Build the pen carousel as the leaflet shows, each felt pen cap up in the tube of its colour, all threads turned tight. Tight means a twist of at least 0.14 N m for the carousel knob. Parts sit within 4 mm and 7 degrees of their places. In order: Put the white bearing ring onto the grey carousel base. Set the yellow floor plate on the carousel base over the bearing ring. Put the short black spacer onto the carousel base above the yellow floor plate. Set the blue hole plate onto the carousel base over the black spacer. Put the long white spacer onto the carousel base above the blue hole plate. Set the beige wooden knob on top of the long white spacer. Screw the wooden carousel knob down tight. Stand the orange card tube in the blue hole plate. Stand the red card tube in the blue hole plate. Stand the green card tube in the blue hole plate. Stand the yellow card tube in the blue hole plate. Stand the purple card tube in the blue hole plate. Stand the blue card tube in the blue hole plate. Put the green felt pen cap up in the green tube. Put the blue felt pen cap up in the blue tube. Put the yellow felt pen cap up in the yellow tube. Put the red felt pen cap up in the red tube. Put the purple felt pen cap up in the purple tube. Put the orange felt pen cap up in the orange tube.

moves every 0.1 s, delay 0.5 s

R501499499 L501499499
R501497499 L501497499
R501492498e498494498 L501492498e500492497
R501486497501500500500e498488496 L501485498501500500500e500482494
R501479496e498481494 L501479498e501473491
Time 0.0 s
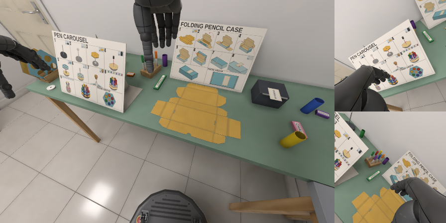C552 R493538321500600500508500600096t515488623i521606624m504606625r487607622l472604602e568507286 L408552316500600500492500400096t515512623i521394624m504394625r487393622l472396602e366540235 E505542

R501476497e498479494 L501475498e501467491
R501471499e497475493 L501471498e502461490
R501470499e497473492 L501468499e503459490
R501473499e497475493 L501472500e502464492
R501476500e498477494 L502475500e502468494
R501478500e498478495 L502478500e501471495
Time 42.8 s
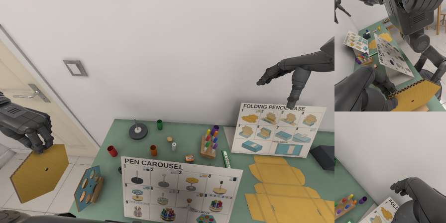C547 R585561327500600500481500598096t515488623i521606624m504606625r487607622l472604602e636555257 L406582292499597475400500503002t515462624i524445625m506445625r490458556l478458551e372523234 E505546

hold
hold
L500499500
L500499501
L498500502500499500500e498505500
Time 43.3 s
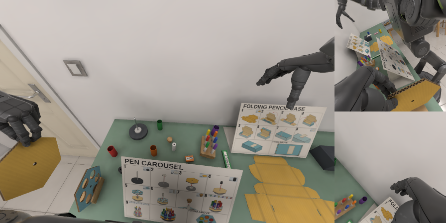C547 R585561327500600500481500598096t515488623i521606624m504606625r487607622l472604602e636555256 L406576292499597474400500503002t515462624i524445625m506445625r490458556l478458551e372523234 E505546

L497502504500497500500e495512500
L496504506500496500500e492519501
L496505508500495500500e491524504
L496506511500495500500e490530506
L497506513500495500500e490534510
L499506514500496500500e491536514
L502505514500497501500e493535516
L504506516e495534520
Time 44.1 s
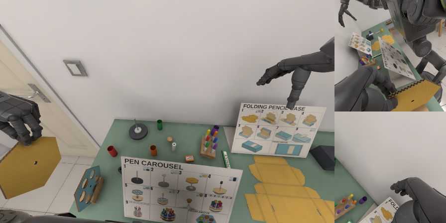C547 R585561327500600500481500598096t515488623i521606624m504606625r487607622l472604602e636555256 L404577294500597474400500500002t515462624i524445625m506445625r490458556l478458551e370530235 E505546

L506504518500499500500e497530523
L508504520e498527525
L510503521
L513501523500501501500e504520530
L516499525500502501500e505515533
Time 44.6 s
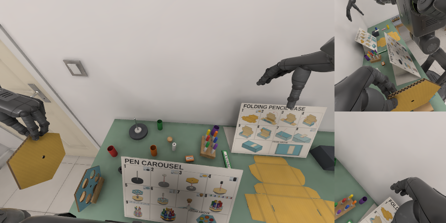C547 R585561327500600500481500598096t515488623i521606624m504606625r487607622l472604602e636555256 L404580300502597474400500493002t515462624i524445625m506445625r490458556l478458551e366546241 E505546

L519495527500503500500e507508537
L522493529500503500500e509504537
L524489529501504500500e511498538
L526485529501504500500e513493538
L526481527501504500500e516487535
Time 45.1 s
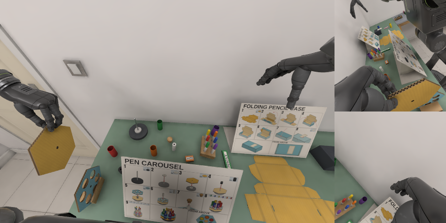C547 R585562327500600500481500598096t515488623i521606624m504606625r487607622l472604602e636555256 L408582310502597474400500493002t515462624i524445625m506445625r490458556l478458551e367558255 E505546

L526478525500504500500e517484533
L526476522500503500500e518481531
L524475519500502500500e517479525
L521476516e516481522
L518477513501501500500e514481516
